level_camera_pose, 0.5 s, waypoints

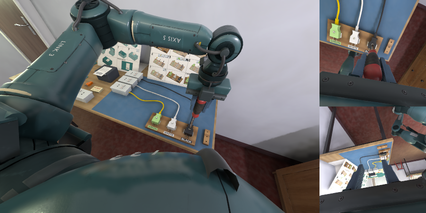R 497 237 176, -61 75 27, -39 1 -92, 44. L 140 294 254, 1 100 1, 95 -1 -30, 32. Base. Head 23 49. Camera 482, 0 75 66, 100 0 0
R624559294439575527461501408044 L535573313501600501595499470032 B500500500 E500500

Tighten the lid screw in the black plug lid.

L535574313502600500554499416000
